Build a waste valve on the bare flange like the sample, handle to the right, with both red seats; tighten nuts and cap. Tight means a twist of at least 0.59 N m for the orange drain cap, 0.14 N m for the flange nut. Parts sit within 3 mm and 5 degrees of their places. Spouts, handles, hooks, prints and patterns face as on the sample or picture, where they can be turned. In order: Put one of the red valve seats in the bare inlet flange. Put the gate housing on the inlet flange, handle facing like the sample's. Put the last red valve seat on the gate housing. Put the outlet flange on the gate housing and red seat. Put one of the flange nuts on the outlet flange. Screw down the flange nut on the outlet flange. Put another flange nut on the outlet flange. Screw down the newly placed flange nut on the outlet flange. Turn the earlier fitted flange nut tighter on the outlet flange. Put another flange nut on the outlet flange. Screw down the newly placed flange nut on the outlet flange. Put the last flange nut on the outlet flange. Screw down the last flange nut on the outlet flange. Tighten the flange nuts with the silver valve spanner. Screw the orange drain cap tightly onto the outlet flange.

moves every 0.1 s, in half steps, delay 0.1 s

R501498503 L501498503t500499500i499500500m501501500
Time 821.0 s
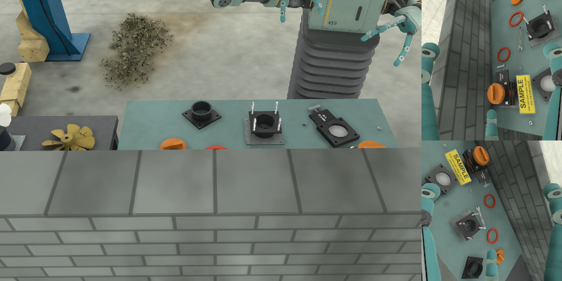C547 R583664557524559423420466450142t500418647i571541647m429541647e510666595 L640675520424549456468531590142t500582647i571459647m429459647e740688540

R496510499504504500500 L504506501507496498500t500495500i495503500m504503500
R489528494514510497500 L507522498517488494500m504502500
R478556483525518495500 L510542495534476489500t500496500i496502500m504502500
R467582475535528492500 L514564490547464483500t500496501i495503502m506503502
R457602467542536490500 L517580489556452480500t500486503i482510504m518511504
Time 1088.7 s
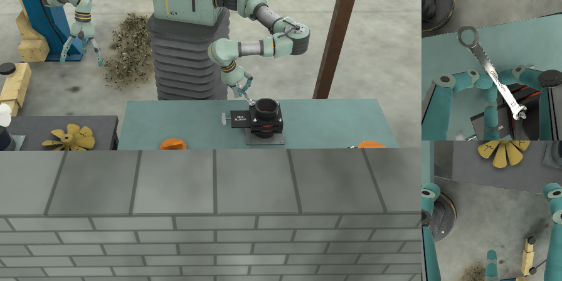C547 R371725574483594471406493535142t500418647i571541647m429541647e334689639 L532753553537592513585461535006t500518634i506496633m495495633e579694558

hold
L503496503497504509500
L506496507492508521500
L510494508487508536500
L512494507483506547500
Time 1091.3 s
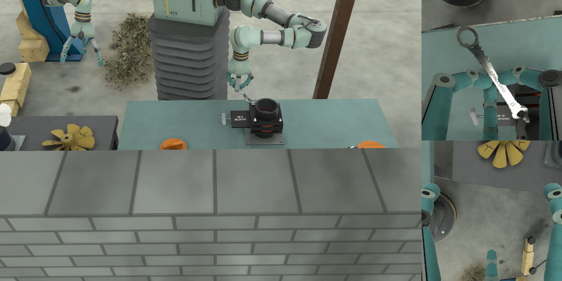C547 R371725574483594471406493535142t500418647i571541647m429541647e334689639 L528751557497600497591504541006t500518634i506495634m495494633e598698576

L501450496500498500500
L507426470500488500500
L514420439500478500500
L522438406503466499500
L528464385503458499500
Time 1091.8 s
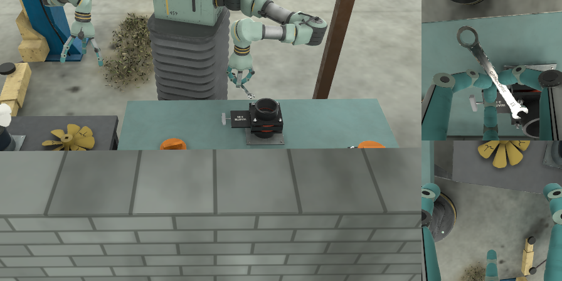C547 R371725574483594471406493535142t500418647i571541647m429541647e334689639 L529742553497600497589504546006t500518634i506495634m495494633e597695574

L530484373503452499500
L532494369503450499500
L532498367503450499500
L532502369501452498500
L532512369501452498500
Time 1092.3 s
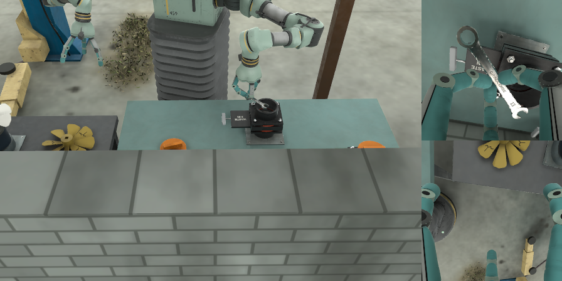C547 R371725574483594471406493534142t500418647i571541647m429541647e334689639 L535738526498600499569502573006t500518634i506495634m495494633e592693568

L530526373501452498500
L530538374501454498500
L530550379499456497500
L526572395499460497500
L521592416499468497500
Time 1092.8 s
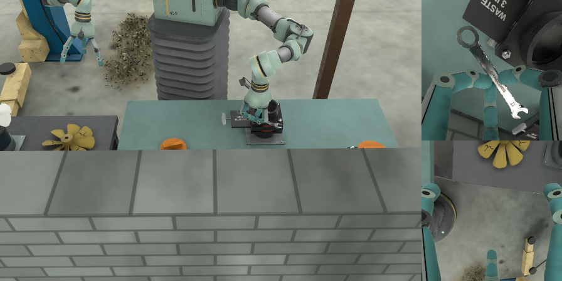C547 R371725574483594471406493535142t500418647i571541647m429541647e334689639 L542743499498600501540500592006t500518634i506495634m495494633e580694558

L513610447499478497500
L508618473
L503604493
L502580501
L499546502
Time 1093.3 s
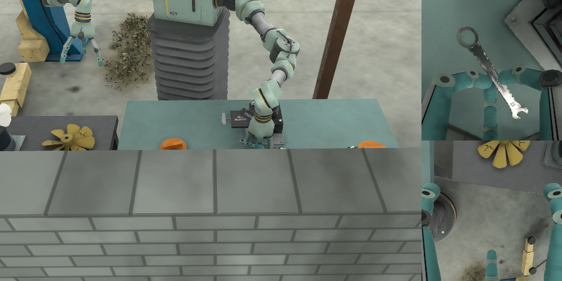C547 R371725574483594471406493535142t500418647i571541647m429541647e334689639 L545765487500600501525499597006t500518634i506495634m495494633e569705553

hold
hold
hold
hold
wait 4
L499508504
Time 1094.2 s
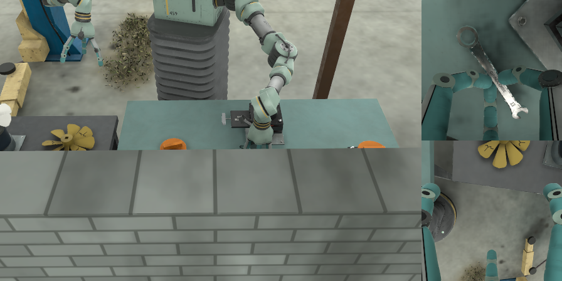C547 R371725574483594471406493535142t500418647i571541647m429541647e334689639 L545772487500600500525500597006t500518634i506495634m495494633e568709554

L499522504
L500532504
L501530503
hold
L499508504
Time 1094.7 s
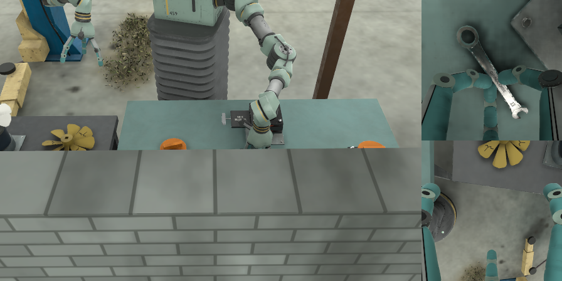C547 R371725574483594471406493535142t500418647i571541647m429541647e334689639 L545777487500600500525500597006t500518634i506495634m495495633e568711554

L499500504498500499500
hold
hold
hold
Lt500494497i494505495m504505495
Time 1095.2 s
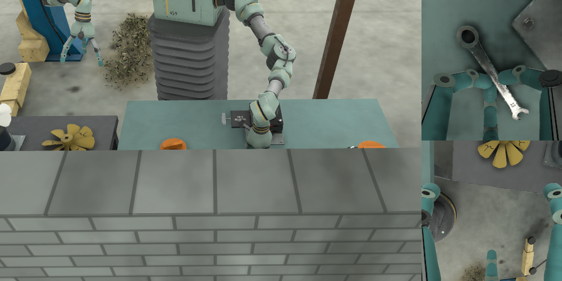C547 R371725574483594471406493535142t500418647i571541647m429541647e334689639 L545777487500600500525500597006t500518633i506495634m495494633e568712554

Lt500498498i502500497m497501497
Lt500502499i510496499m489496499
Lt500504500i513494500m487495500
Lt500504500i513494501m488495501
L501496503i506497500m494497500
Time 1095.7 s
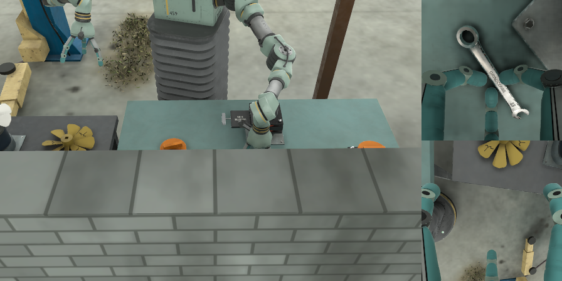C547 R371725574483594471406493535142t500418647i571541647m429541647e334689639 L545778487500600500525500597022t500521633i516491632m484491632e568712554

Lm498499500
hold
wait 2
L501474503t500508500i507496500m493496500
L501446503t500512505i514492509m486492509
L499408502t500518512i520489514m480489514
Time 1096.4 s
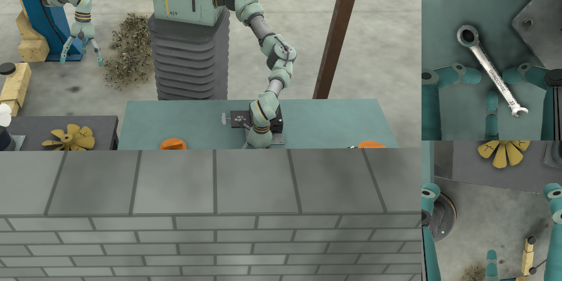C547 R371725574483594471406493535142t500418647i571541647m429541647e334689639 L545776487500600500525500597037t500527633i523487633m477487633e568712554

L499380502t500524512i519489510m481489510
L501360503t500528508i523487506m477486506
L496354505t500524503i520488502m480488502
L476366508492502499500
L449388511481506499500t500507500
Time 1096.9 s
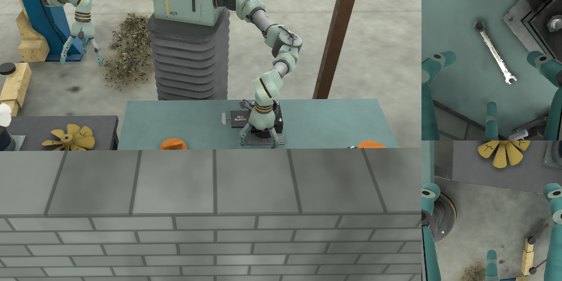C547 R371725574483594471406493535142t500418647i571541647m429541647e334689639 L545750487500600499525501597112t500564647i555468647m445468647e571699553

L411436516468512499500t500503500
L381482522461514501500
L363516524461516502500
L355526523464518504500e455582490
L353528522475518505500e430590482
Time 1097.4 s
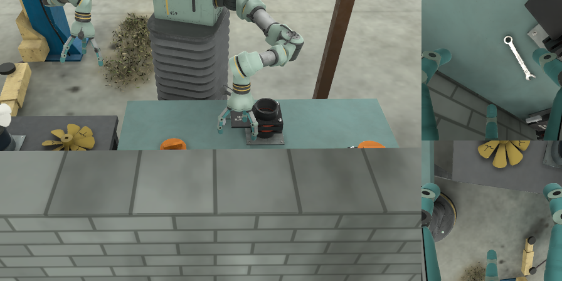C547 R371725574483594471406493535142t500418647i571541647m429541647e334689639 L524742489500597476534523591120t500568647i559466647m442466647e572697554

L353530522486518508500e410582477
L358536520500516506500e399556473
L359542518510516502500
L361550517522516498500
L364552516530518494500
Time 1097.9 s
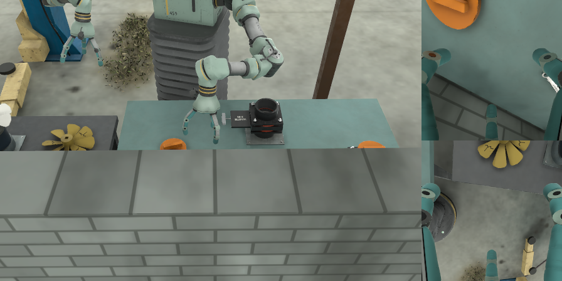C547 R371725574483594471406493535142t500418647i571541647m429541647e334689639 L493750492493596472544528585120t500568647i559466647m442466647e555711549

L370552516536516490500
L379554515536514488500
L406550512530512488500e354476497
L437546509521508491500e388482503
L470530506510504495500
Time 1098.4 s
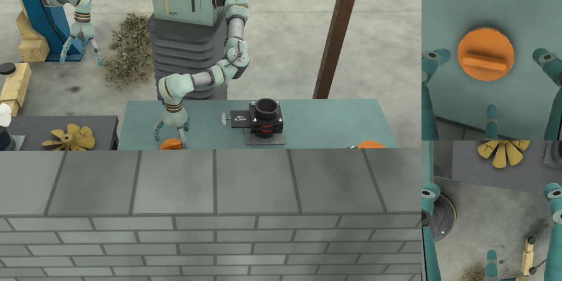C547 R371725574483594471406493535142t500418647i571541647m429541647e334689639 L467762495499600497554503584120t500568647i559466647m442466647e523710544

hold
hold
hold
hold
hold
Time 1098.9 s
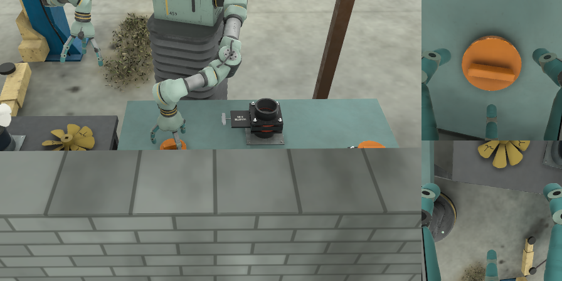C547 R371725574483594471406493534142t500418647i571541647m429541647e334689639 L465765496500600500555500583120t500568647i559466647m442466647e516708544

L501516503
L502536501
L504548501
L504546501
L504530501
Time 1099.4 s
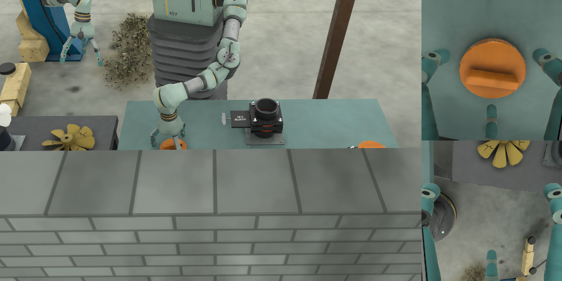C547 R371725574483594471406493535142t500418647i571541647m429541647e334689639 L464771495500600500555500584120t500568647i559466647m442466647e515711545

L503514503
hold
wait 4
L504498501
hold
hold
